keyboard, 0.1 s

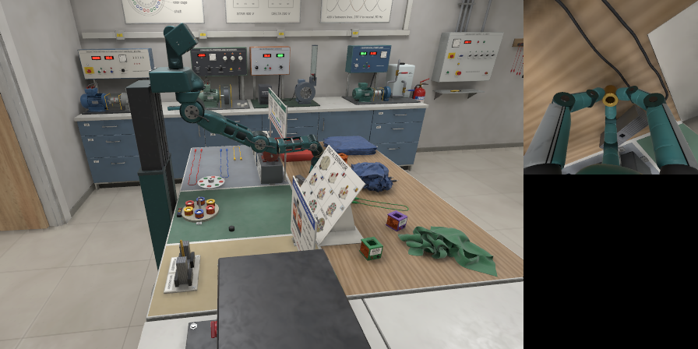R 305 724 1458, 1 100 0, -84 0 -55, 18, tips 0 -19 152, 16 9 152, -13 7 152. Base. Camera 752, 0 42 91, 100 1 0

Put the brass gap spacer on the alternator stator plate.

> a1 r8 x15
